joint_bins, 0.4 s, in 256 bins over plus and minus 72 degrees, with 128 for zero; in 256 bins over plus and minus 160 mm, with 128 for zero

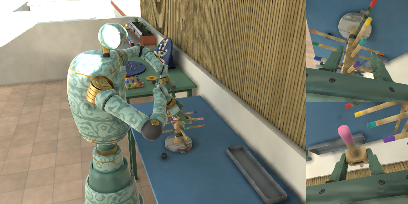R joints 71 34 -79 127 68 -110 109, 469 -85 272, 63 11 -77, -20 98 -1, 39. L joints 87 71 -99 131 93 -58 13, 388 202 239, 23 -44 -87, 89 45 1, 58. Torso joints 365. Base. Camera 376 -1483 1058, -5 90 -44, 100 4 -3

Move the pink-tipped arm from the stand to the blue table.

114 150 128 122 104 161 106 68 132 112 135 117 148 134 108 141 129 128 128 128
